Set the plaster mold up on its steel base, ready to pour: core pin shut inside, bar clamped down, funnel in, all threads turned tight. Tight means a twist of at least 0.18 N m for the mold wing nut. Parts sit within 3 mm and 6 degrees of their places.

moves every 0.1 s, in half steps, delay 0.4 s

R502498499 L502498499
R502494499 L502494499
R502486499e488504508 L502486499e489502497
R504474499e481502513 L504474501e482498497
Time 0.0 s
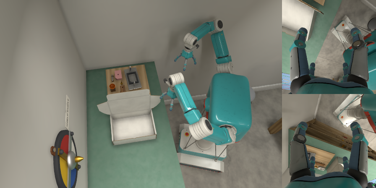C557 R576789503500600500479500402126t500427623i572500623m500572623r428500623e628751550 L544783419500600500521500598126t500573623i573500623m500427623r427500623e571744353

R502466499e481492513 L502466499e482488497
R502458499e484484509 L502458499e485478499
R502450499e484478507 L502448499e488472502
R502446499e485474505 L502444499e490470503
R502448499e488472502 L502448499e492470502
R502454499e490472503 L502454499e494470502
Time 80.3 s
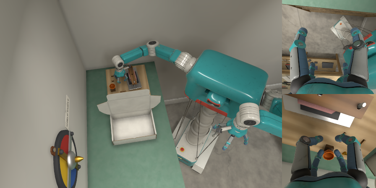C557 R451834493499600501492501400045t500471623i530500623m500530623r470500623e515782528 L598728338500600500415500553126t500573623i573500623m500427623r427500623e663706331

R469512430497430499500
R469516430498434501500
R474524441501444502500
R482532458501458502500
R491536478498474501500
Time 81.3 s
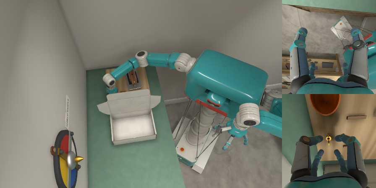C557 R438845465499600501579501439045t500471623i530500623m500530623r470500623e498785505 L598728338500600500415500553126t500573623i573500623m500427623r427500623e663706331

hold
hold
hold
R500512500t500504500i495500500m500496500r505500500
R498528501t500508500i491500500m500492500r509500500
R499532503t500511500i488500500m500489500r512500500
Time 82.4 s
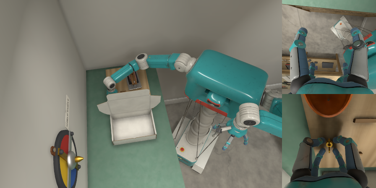C557 R438853465500600501580501440029t500479623i520500623m500521622r479500623e499789503 L598728338500600500415500553126t500573623i573500623m500427623r427500623e663706331

Rt500503501i497500501m500498501r503500501
Rm500498501
Rt500504500i496500500m500496500r504500500
Rt500504500m500495500
Rt500503499i495500498m500495498r505500498
Rt500505497i490500495m500491495r509500495
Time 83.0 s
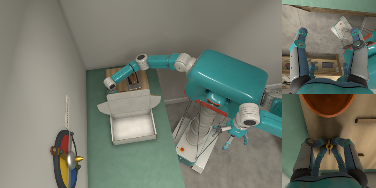C557 R438854465499600501580501440021t500483623i516500623m500518623r483500623e499789503 L598728338500600500415500553126t500573623i573500623m500427623r427500623e663706331

Rt500505497r510500495
Rm500493496r509500496
hold
hold
R501482502r508500496
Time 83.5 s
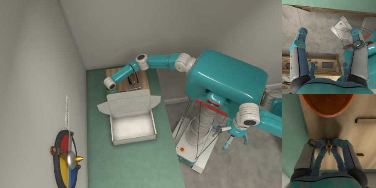C557 R438854465499600501580501440014t500487622i513500622m500514622r486500622e499789503 L598728338500600500415500553126t500573623i573500623m500427623r427500623e663706331

R503466501
R510454505
R521450514
R538450526
R558456536
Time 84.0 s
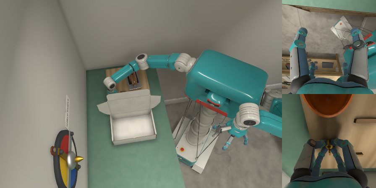C557 R438849465499600501580501440014t500487622i513500622m500514622r487500622e499787504 L598728338500600500415500553126t500573623i573500623m500427623r427500623e663706331

R573462543
R581464549502502499500
R584464552e560480573
R584466550
R579468548
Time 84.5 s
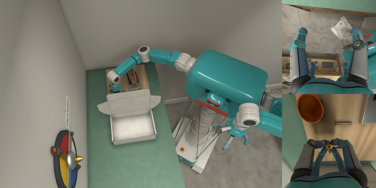C557 R450839472499600501580501440014t500487622i513500622m500514622r487500622e505780520 L598728338500600500415500553126t500573623i573500623m500427623r427500623e663706331

R574472545
R564478540502500499500
R552486531
R536500520
R521512514
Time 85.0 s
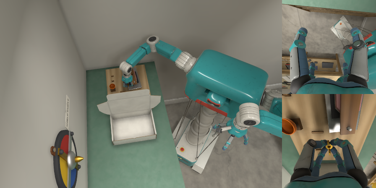C557 R472831485499600502579502439014t500487622i513500622m500514622r487500622e522775537 L598728338500600500415500553126t500573623i573500623m500427623r427500623e663706331

R511512507
hold
hold
Rm500494498
hold
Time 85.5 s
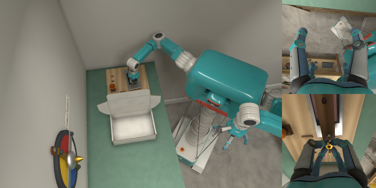C557 R481832491499600502579502439014t500487622i513500622m500514622r487500622e531775543 L598728338500600500415500553126t500573623i573500623m500427623r427500623e663706331

hold
R499500509
R497502516502500499500m500493497
R495504516
R496506514
R499508509
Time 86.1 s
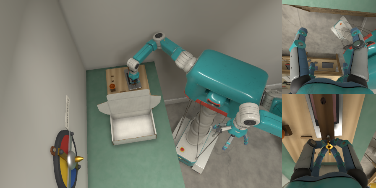C557 R480832491499600503580502439014t500487622i513500622m500514622r487500622e531775543 L598728338500600500415500553126t500573623i573500623m500427623r427500623e663706331

R499508504
R500508500
R500506500
R500504500
hold
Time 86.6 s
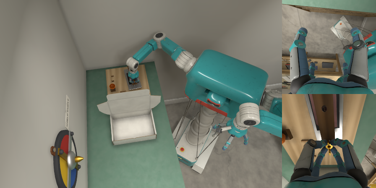C557 R480834494500600503580502439014t500487622i513500622m500514622r487500622e532775543 L598728338500600500415500553126t500573623i573500623m500427623r427500623e663706331

hold
hold
R502500499
R502502499
R500504500
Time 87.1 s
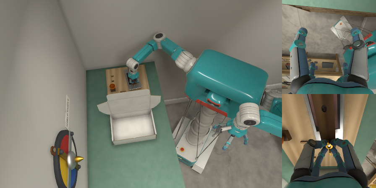C557 R479835494500600503579502439014t500487622i513500622m500514622r487500622e532776543 L598728338500600500415500553126t500573623i573500623m500427623r427500623e663706331

R500504500500504500500
R500504500500528500500
R500504500500556500500
R500504500500568500500
R500504500500570500500
R500504500500572500500i491499496m501495498e508534491
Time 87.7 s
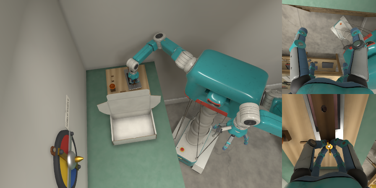C557 R479836494500600503574503433013t500487622i513500622m500513622r487500622e532777543 L599728338500600500415500553126t500573623i573500623m500427623r427500623e663706331

R500504500500572500500i491499496m501495498r506499498
R500504500500572500500
R500504500500572500500i491499496m501495498r507499497
R500504500500572500500
R500504500500570500500
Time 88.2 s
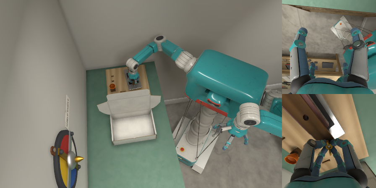C557 R479836494501600503519503402013t500487622i513500622m500513622r487500622e534784541 L599728338500600500415500553126t500573623i573500623m500427623r427500623e663706331

R500504500500570500500e504514494
R500504500499566498500t500505498i491499496m501495498r507499497e500500500
R500504500499544498500i491499496m501495498r507499497
Ri491499496m501495498r507499497
Ri491499496m501495498r507499497
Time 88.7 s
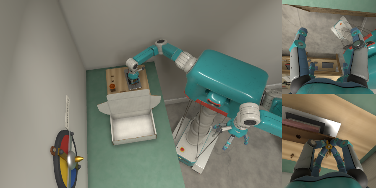C557 R479836494502600502462502408013t500487622i513500622m500513622r487500622e535789539 L599728338500600500415500553126t500573623i573500623m500427623r427500623e663706331

Ri491499496m501495498r507499497
Rt500504498i493499497m501496498r505499498
R500502500t500501499i498500499m500499499r502500499
R500500500t500499500i501500500m500501500r499500500
R500498500t500498500i502500500m500502500r498500500
R500494500t500497500i503500500m500503500r497500500
R500492500t500496500i504500500m500505500r496500500
R497492499t500487501i513500501m500513501r487500501
